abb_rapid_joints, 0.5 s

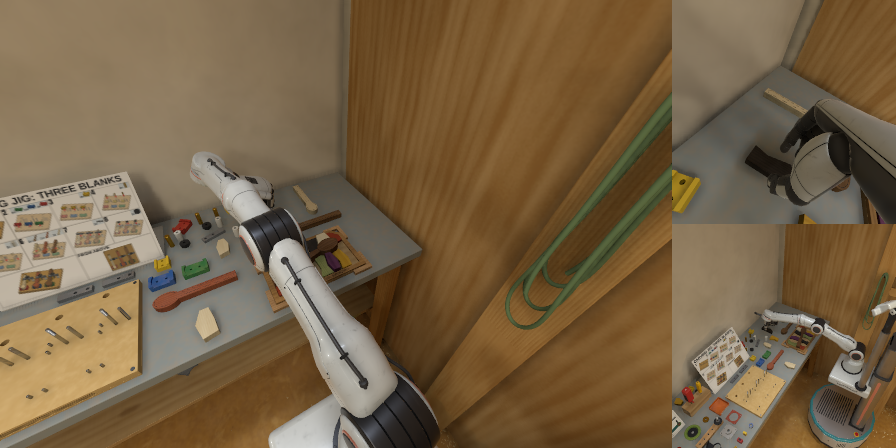R joints -9 60 40 -66 90 81, 874 -9 44, 21 1 -98, 8 -100 1, 24, tips 21 34 177, 22 98 178, 9 62 106, -14 57 94, -30 56 85. Torso joints 469. Base. Camera 17 116 672, 66 -36 -66, -48 -88 0
MoveAbsJ [-9.2,60.4,39.6,-66.2,90.1,80.8], vmax, fine, tool0;
g_MoveTo 24.3;
Set_thumb [21.0,34.4,176.5];
Set_index [21.8,98.1,177.5];
Set_middle [8.7,61.9,105.6];
Set_ring [-13.9,57.4,93.6];
Set_little [-30.3,55.6,84.6];
Set_torso [469.0];
Set_base [0.0,0.0,0.0];

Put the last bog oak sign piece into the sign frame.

MoveAbsJ [-9.2,60.4,40.8,-65.9,88.7,82.1], vmax, fine, tool0;
Set_thumb [21.1,35.2,176.5];
Set_index [21.6,98.3,177.5];
Set_middle [8.3,61.3,105.1];
Set_ring [-13.9,57.7,93.3];
Set_little [-30.0,55.8,84.6];
Set_base [-0.1,-0.1,0.0];
